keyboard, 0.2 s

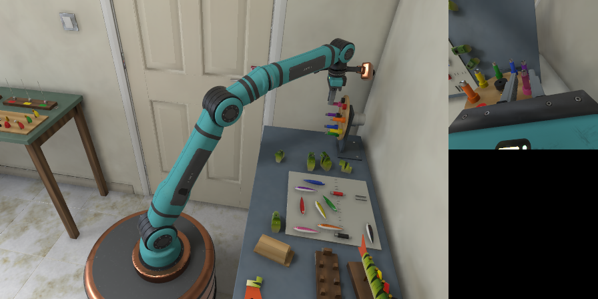R 477 662 1220, 3 100 0, 16 0 99, 24. Base. Camera 875, 0 61 79, 100 0 0

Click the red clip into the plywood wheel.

> a26 s16 i2 q7 l7
